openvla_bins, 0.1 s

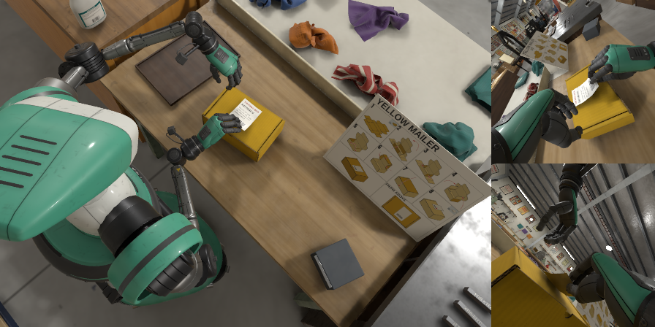R -36 -136 1178, 78 -19 60, 34 -67 -66, 0, tips 15 41 124, 21 52 125, 4 51 125, -12 47 122, -28 49 109. L -71 -265 1180, -5 34 94, -87 -47 13, 23, tips 15 -28 124, 21 -66 125, 4 -66 126, -12 -67 122, -27 -69 110. Base. Camera 1183, 5 -34 -94

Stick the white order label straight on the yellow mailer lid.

128 128 129 129 125 125 0 128 128 128 128 128 128 128 128 128 128 128 128 128 128 128 128 128 128 128 128 128 62 128 128 128 128 128 128 128 128 128 128 128 128 128 128 128 128 128 128
